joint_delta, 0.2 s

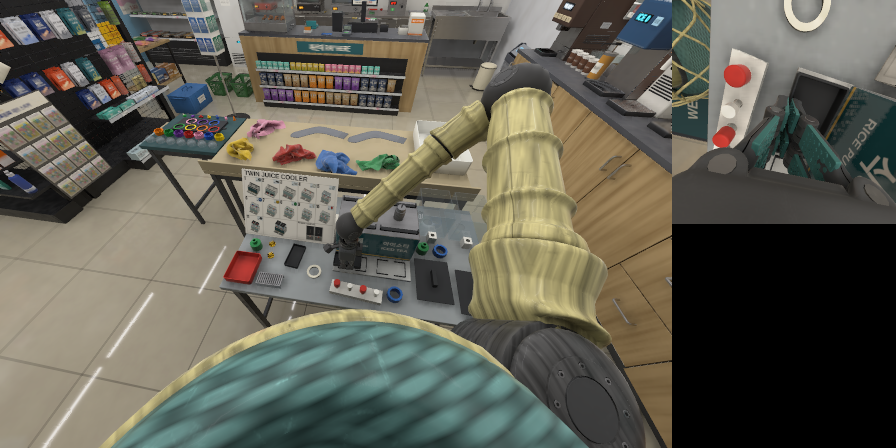R joints 110 41 31 128 -108 -45 26, 511 -220 83, -1 0 -100, 87 -49 -1, 2. Torso joints 726. Base. Head -21 50. Camera 123 -28 851, 60 -23 -77, -35 -94 0

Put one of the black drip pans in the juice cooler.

R483496499491480507512498 T499 B500500500 E500500
